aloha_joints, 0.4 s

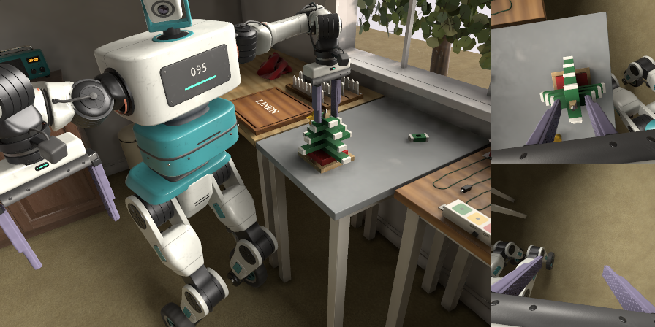R joints 32 107 -12 122 -66 100 -152, 289 -418 252, 0 0 -100, 0 -100 0, 128. L joints 75 87 -64 137 -82 98 31, 289 332 153, 0 0 -100, -33 -94 0, 51. Torso joints 302. Base. Camera 831 -490 653, -63 55 -55, 71 70 -11
[1.307, 1.516, -1.110, 2.397, -1.433, 1.712, 0.548, 0.39, 0.563, 1.873, -0.204, 2.131, -1.148, 1.741, -2.661, 1.00, 0.302, 0.000, 0.000, 0.000]

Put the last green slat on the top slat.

[1.369, 1.495, -1.028, 2.193, -1.375, 1.857, 0.521, 0.39, 0.558, 1.872, -0.199, 2.131, -1.149, 1.742, -2.659, 1.00, 0.302, 0.000, 0.000, 0.000]
